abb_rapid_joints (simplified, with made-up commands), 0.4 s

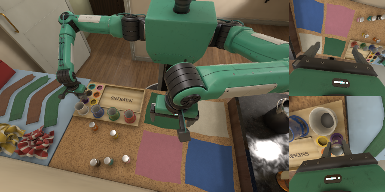R joints 104 98 -119 117 81 -78 21, 386 -547 71, 1 -1 -100, -1 -100 1, 35. L joints 112 16 -91 85 -69 97 -110, 578 3 375, 0 0 -100, 0 -100 0, 110. Torso joints 622. Base. Camera 762 -43 817, -51 -12 -85, -18 98 -3
T_ROB_R: MoveAbsJ [104.4,98.0,-119.0,116.6,80.7,-77.5,20.8], v10, fine, tool0;
T_ROB_R: g_MoveTo 35.3;
T_ROB_L: MoveAbsJ [112.3,16.2,-90.5,84.8,-69.1,97.4,-110.1], v10, fine, tool0;
T_ROB_L: g_MoveTo 110.0;
Set_torso [621.8];
Set_base [0.0,0.0,0.0];

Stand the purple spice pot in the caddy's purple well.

T_ROB_R: MoveAbsJ [104.2,97.7,-119.2,116.4,80.7,-77.0,20.9], v10, fine, tool0;
T_ROB_R: g_MoveTo 31.3;
Set_base [-0.1,0.1,0.0];
